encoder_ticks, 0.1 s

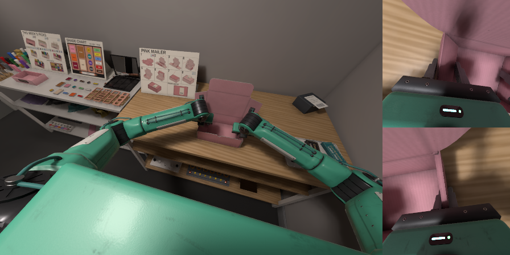R joints 53 32 -71 99 37 -82 61, 629 -132 18, 41 -3 -91, 2 -100 4, 10. L joints 50 27 -65 100 34 -84 63, 632 82 46, 44 -6 -89, 0 -100 7, 44. Torso joints 654. Base. Camera 124 20 638, 60 16 -78, 27 -96 0
2646,2408,1236,3177,2465,1113,2746,10,2614,2351,1311,3186,2435,1097,2764,44,654,0,0,2048

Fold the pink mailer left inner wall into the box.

2642,2403,1221,3170,2431,1116,2754,8,2617,2348,1293,3173,2423,1082,2751,34,653,0,0,2048
